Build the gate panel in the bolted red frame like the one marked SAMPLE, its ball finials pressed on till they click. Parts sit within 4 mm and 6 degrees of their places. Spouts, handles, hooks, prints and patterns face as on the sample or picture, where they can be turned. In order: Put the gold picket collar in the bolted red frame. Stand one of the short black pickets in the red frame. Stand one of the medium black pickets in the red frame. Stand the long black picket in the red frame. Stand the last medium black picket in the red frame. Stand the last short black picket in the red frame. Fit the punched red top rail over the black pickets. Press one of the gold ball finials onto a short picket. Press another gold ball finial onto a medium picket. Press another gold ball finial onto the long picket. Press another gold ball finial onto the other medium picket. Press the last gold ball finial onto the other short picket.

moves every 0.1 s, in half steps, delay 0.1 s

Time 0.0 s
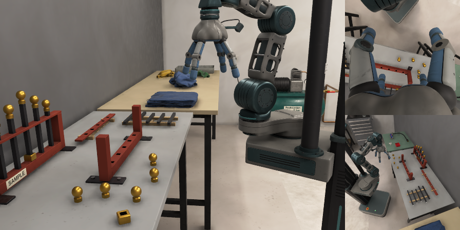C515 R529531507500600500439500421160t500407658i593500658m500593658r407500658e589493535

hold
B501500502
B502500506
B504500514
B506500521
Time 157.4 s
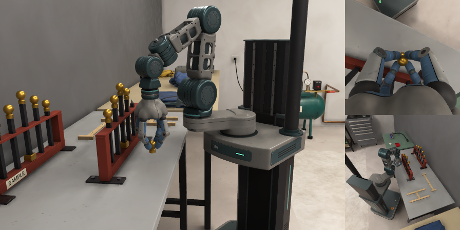C515 R480590510500600500448500414022t500481657i520500657m500522657r479500657e530491550

R501406559501512499500t500527483i459500470m500460471r539500472
R499414569501516499500
R496420578501516499500
R490424583501518499500
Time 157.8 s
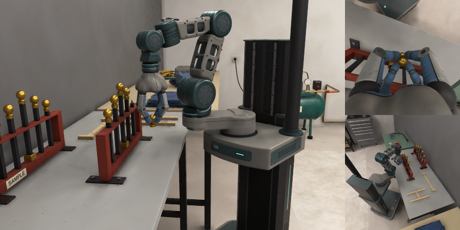C515 R480570521500600500442500419021t500481656i520500657m500522657r479500657e541494559

R483428587500518500500
R479432588500520500500
R471436590501520499500
R466442587501522499500
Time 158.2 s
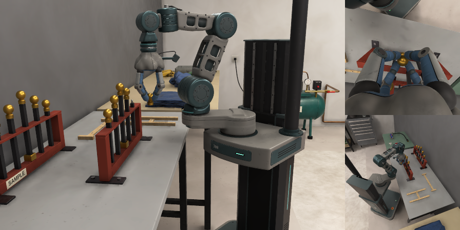C515 R477554539500600500432500427021t500481656i520500657m500522657r479500657e546496562

R460448581500522500500
R455458575500520500500
R451482562501514499500
R449510545
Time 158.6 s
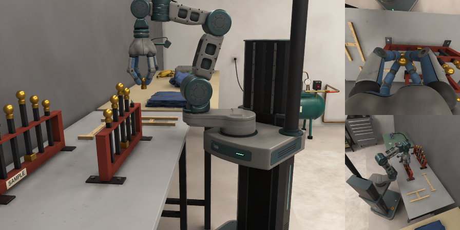C515 R471544554500600500423500437021t500481656i520500657m500522657r479500657e540493563

R451536529
R457550518
R469548510
R480536505
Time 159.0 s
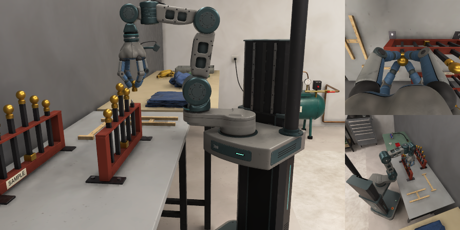C515 R460549563501600500420501440021t500481656i520500657m500522657r479500657e531491563

R490518501
hold
hold
hold
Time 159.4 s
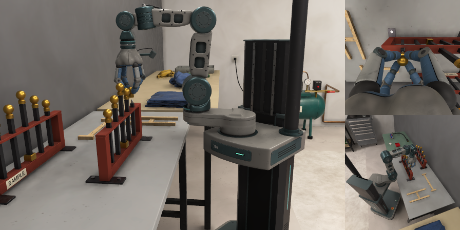C515 R457554563501600500420501440021t500481656i520500657m500522657r479500657e528490563

hold
R503504500499500501500
R504506499
R503508500500502503500
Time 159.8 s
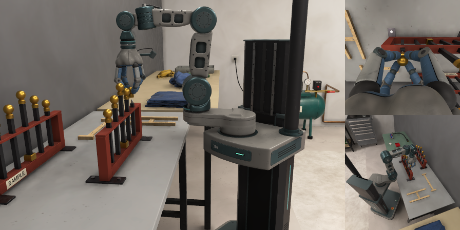C515 R457554563500600500420500440021t500481656i520500657m500522657r479500657e529490563

R500508500
R500512500
R503516500
hold
